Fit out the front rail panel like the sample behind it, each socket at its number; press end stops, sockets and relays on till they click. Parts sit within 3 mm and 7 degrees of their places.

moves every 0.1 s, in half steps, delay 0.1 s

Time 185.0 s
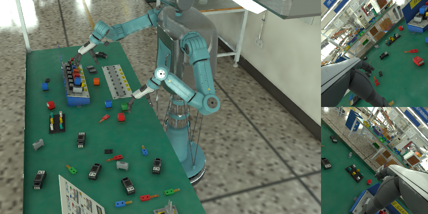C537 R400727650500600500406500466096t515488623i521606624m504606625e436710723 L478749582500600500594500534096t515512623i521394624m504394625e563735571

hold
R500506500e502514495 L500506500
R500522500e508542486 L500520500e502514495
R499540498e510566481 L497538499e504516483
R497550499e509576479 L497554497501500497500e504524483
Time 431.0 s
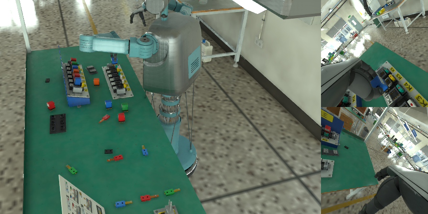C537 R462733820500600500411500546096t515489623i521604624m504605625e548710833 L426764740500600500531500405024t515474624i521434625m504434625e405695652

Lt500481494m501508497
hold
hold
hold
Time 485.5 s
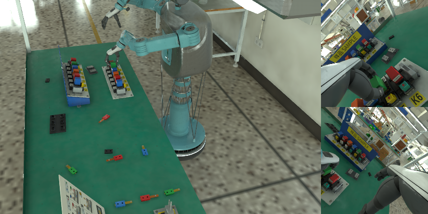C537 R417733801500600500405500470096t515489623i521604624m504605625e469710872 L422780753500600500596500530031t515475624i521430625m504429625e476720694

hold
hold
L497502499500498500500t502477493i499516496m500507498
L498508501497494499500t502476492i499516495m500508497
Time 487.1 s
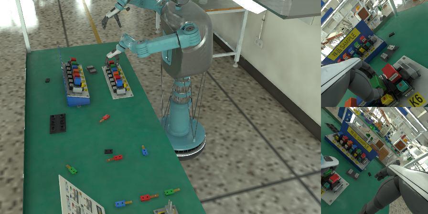C537 R417733801500600500405500470096t515489623i521604624m504605625e469710872 L421786753500600499595501533030t514476623i521431625m504430624e477723697

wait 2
L501512497t502487497i500508498m500503499
L501504497t501500500i500501500m500501500e503510497
L502502499t500501500i500499500m500499500
L502504499t500501500i500498500m500498500
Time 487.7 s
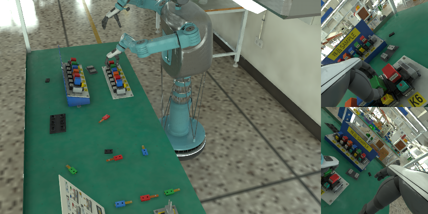C537 R417733801500600500405500470096t515489623i521604624m504605625e469710872 L421786753500600499594500533032t514478624i521431625m504430624e477724697

Lt500501500i500498500m500498500
Lt500502500i500498500m500497500
Lt500510500i500491500m500491500
L500498500t500514501i500485501m500486501
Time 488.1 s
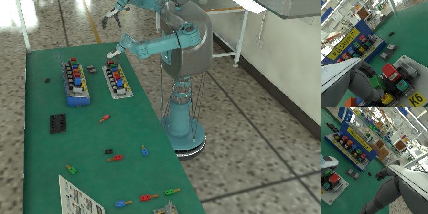C537 R417733801500600500405500470096t515489623i521604624m504605625e469710872 L421786753501600499595500533036t514479624i521428625m504427624e477724697

L500484500498500501500t501514501
L501466502i500492500m500492500e499500498
L502444499m500497500e499494492
L504430494e494478485
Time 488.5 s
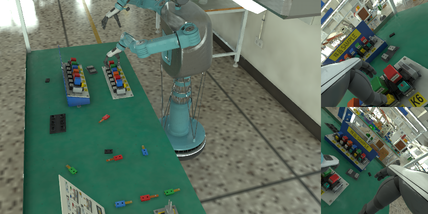C537 R417733802500600500405500470096t515489623i521604624m504605625e469710872 L421781753500600498595500533065t515494625i521413625m504413625e477723696

L509418479i500499500e489458470
L518418463e490452450
L528424443e496458433
L535436427e507468421
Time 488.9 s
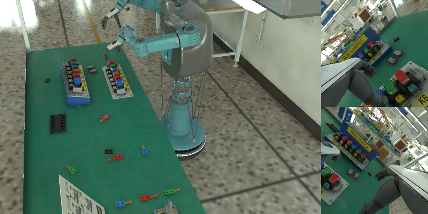C537 R417733802500600500405500470096t515489623i521604624m504605625e469710872 L424764748500600498595501532067t515495625i521412625m504412625e475715686

L540450419e515476413
L542462414
L544472411
L545478409
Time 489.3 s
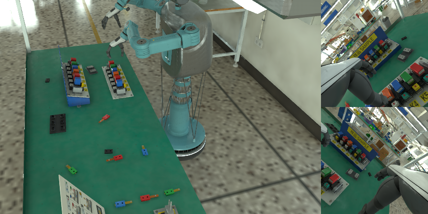C537 R417733801500600500405500470096t515489623i521604624m504605625e469710872 L432754731499600498595501532067t515495625i521412625m504412625e480711667

L546484406
L546488406e553490412
L543492416e554488422
L537496428e552494438
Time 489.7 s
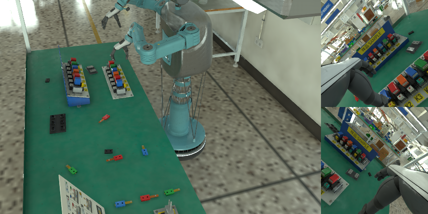C537 R417733801500600500405500470096t515489623i521604624m504605625e469710872 L442750711499600498595501533067t515495625i521412625m504412625e490710649

L527498445e543496454
L519500461
L511500479
L504502492
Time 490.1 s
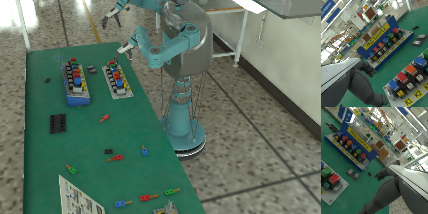C537 R417733801500600500405500470096t515489623i521604624m504605625e469710872 L447750700500600498595501533067t515495625i521412625m504412625e498709641

hold
hold
L500500500
hold
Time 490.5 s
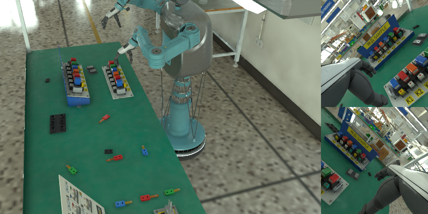C537 R417733801500600500405500470096t515489623i521604624m504605625e469710872 L447750700500600498595500533067t515495625i521412625m504412625e498709641

hold
hold
hold
hold
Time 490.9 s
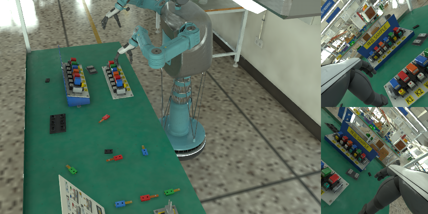C537 R417733801500600500405500470096t515489623i521604624m504605625e469710872 L447750700500600498595500533067t515495625i521412625m504412625e498709641

done
